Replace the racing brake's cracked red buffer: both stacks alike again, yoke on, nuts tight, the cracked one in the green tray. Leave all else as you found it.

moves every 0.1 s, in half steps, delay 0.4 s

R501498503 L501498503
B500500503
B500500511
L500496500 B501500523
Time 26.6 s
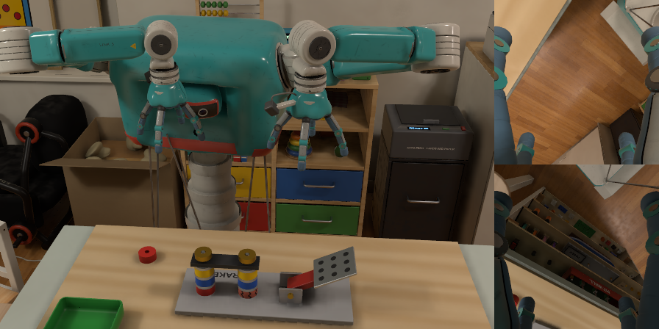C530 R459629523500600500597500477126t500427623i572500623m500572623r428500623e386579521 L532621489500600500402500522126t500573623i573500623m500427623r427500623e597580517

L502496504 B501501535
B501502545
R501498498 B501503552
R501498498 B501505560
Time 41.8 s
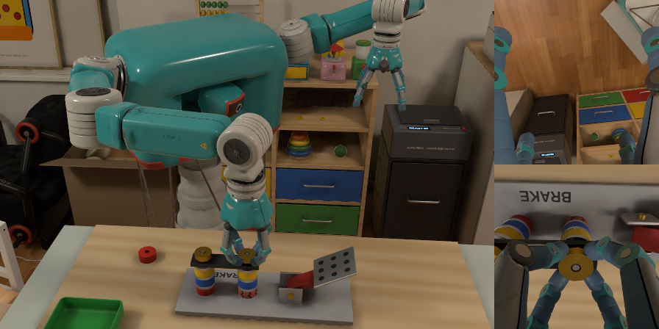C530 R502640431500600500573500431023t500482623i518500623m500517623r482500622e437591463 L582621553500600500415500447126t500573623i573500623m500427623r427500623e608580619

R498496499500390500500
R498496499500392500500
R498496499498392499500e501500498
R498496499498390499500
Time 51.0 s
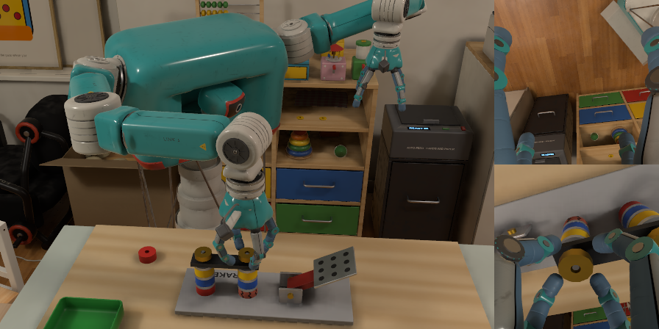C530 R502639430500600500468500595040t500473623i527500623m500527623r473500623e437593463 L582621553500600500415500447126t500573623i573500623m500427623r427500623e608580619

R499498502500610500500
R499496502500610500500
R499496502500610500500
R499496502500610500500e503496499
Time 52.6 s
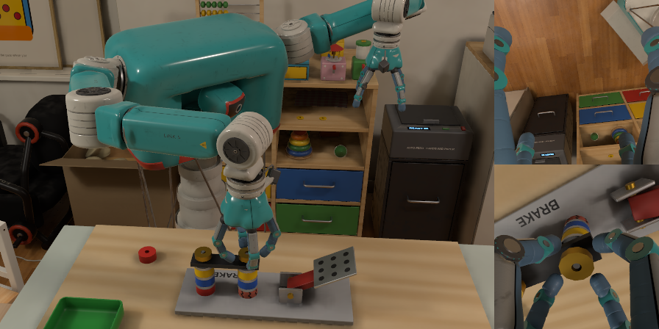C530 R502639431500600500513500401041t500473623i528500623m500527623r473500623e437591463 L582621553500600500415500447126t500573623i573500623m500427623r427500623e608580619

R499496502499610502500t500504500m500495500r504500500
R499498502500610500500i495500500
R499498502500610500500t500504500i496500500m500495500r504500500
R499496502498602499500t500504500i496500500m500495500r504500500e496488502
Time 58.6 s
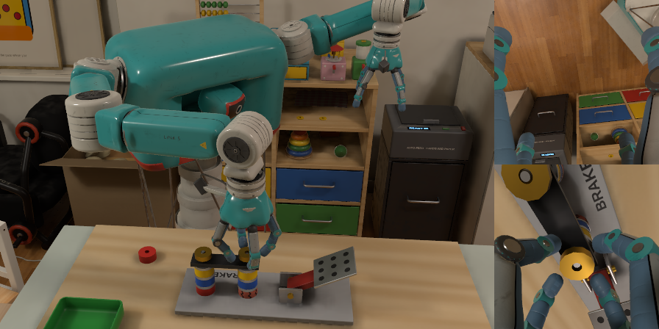C530 R502639431500600500599500515041t500473623i527500623m500527623r473500623e437592463 L582621553500600500415500447126t500573623i573500623m500427623r427500623e608581619

R497496501500608500500e500492500
R499498502500610500500
R499496502500610500500
R499498502500608500500
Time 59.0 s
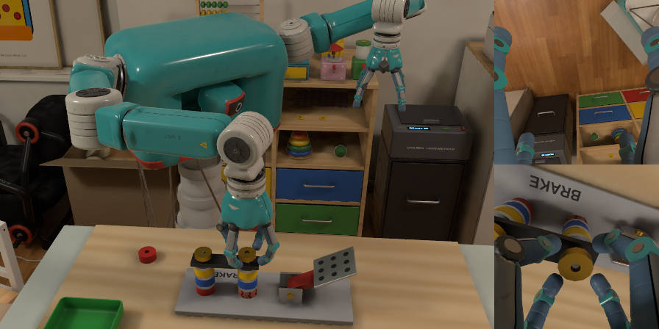C530 R502639431500600500578500437041t500473623i527500623m500527623r473500623e437591463 L582621553500600500415500447126t500573623i573500623m500427623r427500623e608580619

R499496502500608500500e499492502 Le498500499
R499496502500610500500
R499496502500608500500
R499496502500610500500t500505500i495500500m500496500r504500500
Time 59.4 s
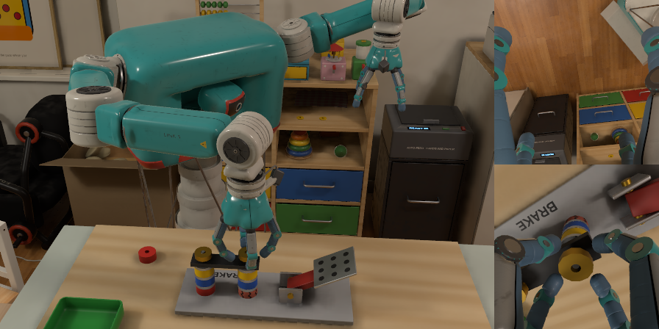C530 R502639431500600500506500400041t500473623i527500623m500527623r473500623e437590464 L582621553500600500415500447126t500573623i573500623m500427623r427500623e608579619

R499496502499610502500e501494503
R499498502499608502500t500505500i495500500 Le501504498
R499498502498608499500t500505500i494500500m500496500r504500500
R499498502500588500500t500505500i494500500m500496500r504500500e499494502
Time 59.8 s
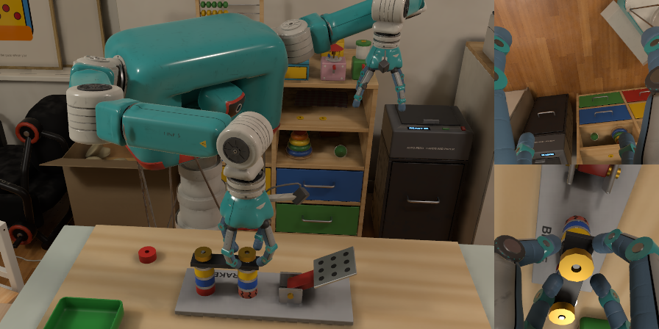C530 R502639431500600500431500428041t500473623i527500623m500527623r473500623e437589464 L582621553500600500415500447126t500573623i573500623m500427623r427500623e608579619

R499494502500546500500t500505500i494500499m500496500r504500500
Rt500499499i499500499m500496500r504500500
Rt500499499m500501500r504500500
Rt500505499i494500498m500497499r503500499
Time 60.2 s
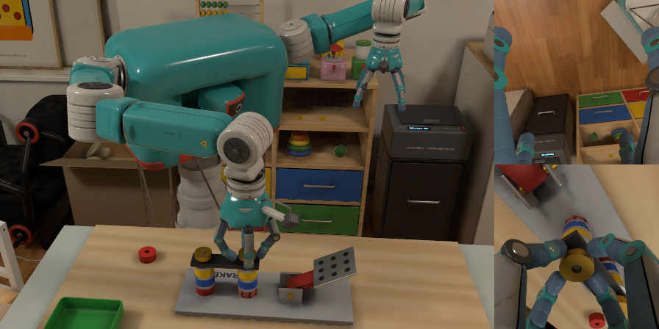C530 R502639431500600500400500501030t500480623i521500624m500523623r477500623e437588464 L582621553500600500415500447126t500573623i573500623m500427623r427500623e608580619

R499498502500480500500t500511497i486500495m500490496r510500496
R499498502500438500500t500513495i482500492m500485493r514500493
R499496502500406500500t500513494i481500491m500483492r516500492
R497496501500396500500t500514493i480500490m500481491r518500491
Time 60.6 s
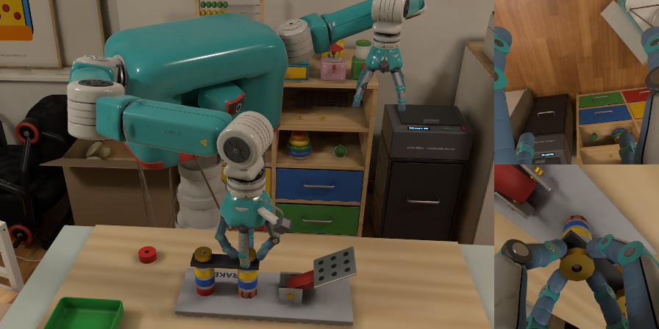C530 R502639431500600500401500512029t500479623i521500624m500521623r480500623e437587464 L582621553500600500415500447126t500573623i573500623m500427623r427500623e608580619

R497496501500396500500t500512494i482500491m500483492r516500492e500500500
R497496501500396500500r517500492
R497496501500396500500m500485493r516500492
R497496501500396500500
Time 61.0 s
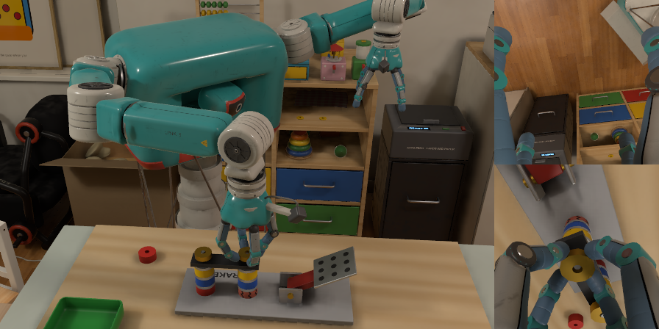C530 R502639431500600500407500463025t500482623i518500623m500520623r481500623e437588464 L582621553500600500415500447126t500573623i573500623m500427623r427500623e608580619

R498496499500396500500t500514493i481500490m500483491r518500491
R498496499500396500500t500515492i479501488m499480490r520501489e500500500
R498496499500396500500t500517491i477501487m499479489r522501488
R500496500500396500500m499479489
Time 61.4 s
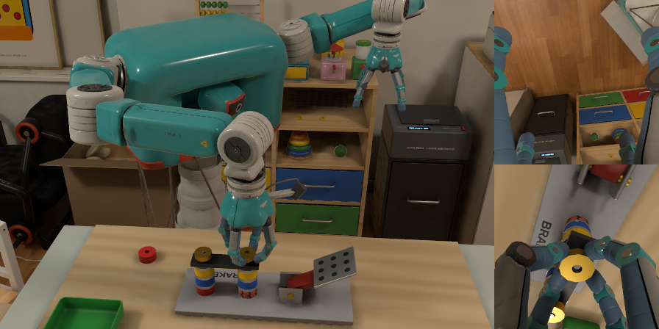C530 R502639431500600500462500408024t500482623i518500623m500520623r481500623e437589464 L582621553500600500415500447126t500573623i573500623m500427623r427500623e608580619

R500496500500396500500i477501487m499479489r521501489
R500496500501396498500i477501487m499480489r521501489
R500496500501396498500e498498499
R500496500500396500500
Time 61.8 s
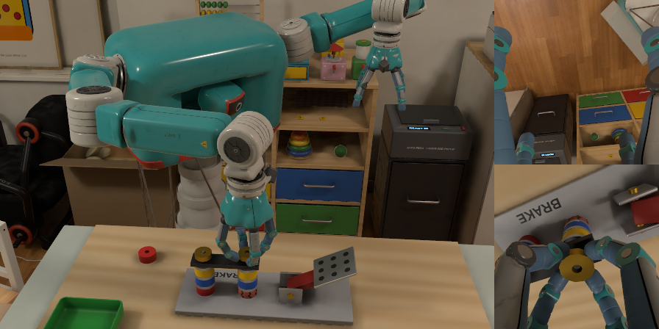C530 R502639431500600500539500408024t500482623i518500623m500519622r481500622e437590464 L582621553500600500415500447126t500573623i573500623m500427623r427500623e608579619

R500496500498394499500
R502496501498394499500
R502496501500396500500
R502494501500396500500e502498501
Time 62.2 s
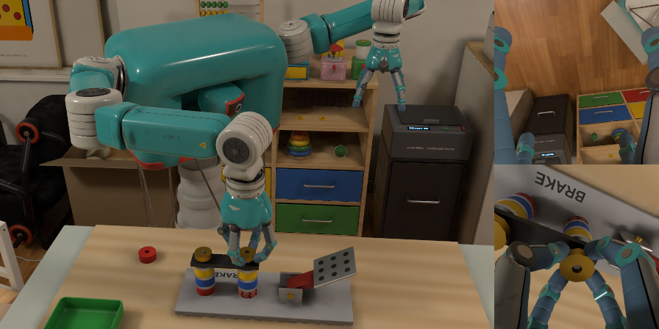C530 R502639431500600501593500463023t500482623i518500623m500519622r481500622e437591463 L582621553500600500415500448126t500573623i573500623m500427623r427500623e608580619

R501492503501394498500i476501487m499480490r520501489
R501492503501396498500i476501486m499480489r520501489
R501492503500396500500i476501486m499480489r520501489
R501490503498394499500i476501486m499480489r520501489e503494499
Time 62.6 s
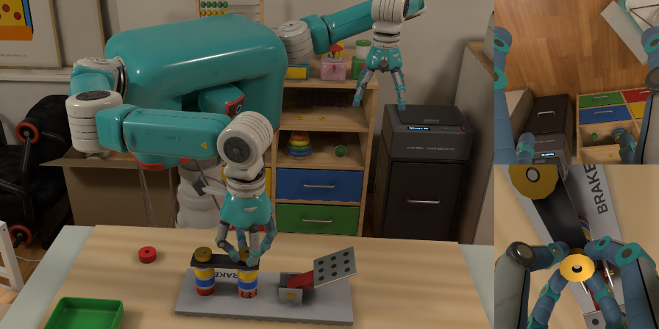C530 R502639431500600500591500540023t500482623i518500623m500519622r481500622e437592463 L582621553500600500415500447126t500573623i573500623m500427623r427500623e608580619

R499494502500416500500i476501486m499480489r520501489
R499494502500458500500i476501486m499480489r520501489
R499498502500488500500t500515492i479501489m498482492r518501492
Rt500513494i483501492m498486494r514501494
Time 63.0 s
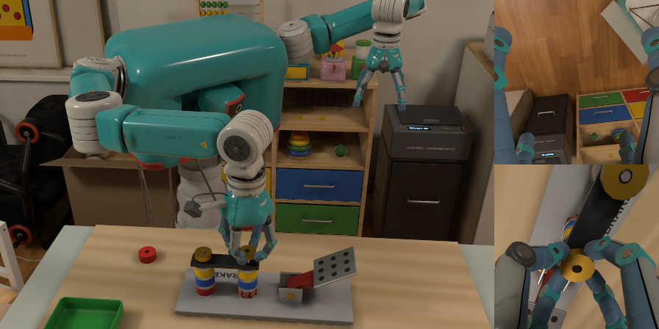C530 R502638431500600500535500594023t500482623i518500623m500519622r481500622e437593463 L582621553500600500415500447126t500573623i573500623m500427623r427500623e608580619

Ri483501492m498486494r514501494
R499490502500508500500i483501491m498485493r514501493
R499474502500522500500i482501491m498485493r515501493
R502466513500534500500i482501491m498485493r515501493
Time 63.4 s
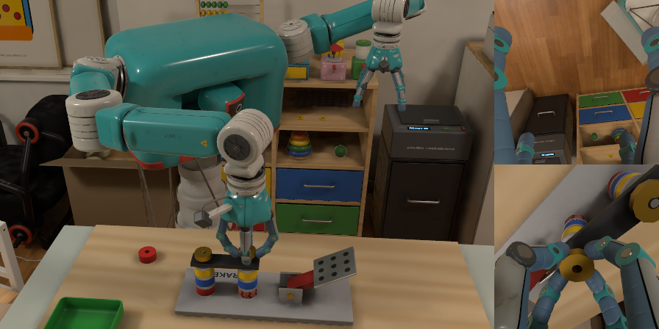C530 R502638431500600500506500600024t500482623i518500623m500519623r481500623e437592463 L582621553500600500415500447126t500573623i573500623m500427623r427500623e608580619

R504468533500538500500i483501491m498485493r514501493
R505480557500538500500t500514493i480501490m498483492r517502492
R510500581500538500500t500516491i478502488m498481490r519502490
R511522591500538500500t500513493i483502491m498485493r514502493e480504495
